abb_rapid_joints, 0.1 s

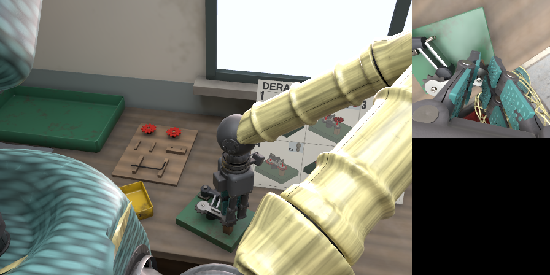R joints 125 40 32 130 -88 -49 -46, 545 -201 96, 0 0 -100, -85 -53 0, 15. Torso joints 664. Camera -182 -251 897, 77 12 -62, 15 -99 -1
MoveAbsJ [125.3,40.4,32.4,130.4,-88.4,-48.8,-46.2], vmax, fine, tool0;
g_MoveTo 14.7;
Set_torso [664.0];

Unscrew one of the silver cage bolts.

MoveAbsJ [125.9,40.5,31.8,131.1,-88.5,-48.7,-21.2], vmax, fine, tool0;
Set_torso [662.5];
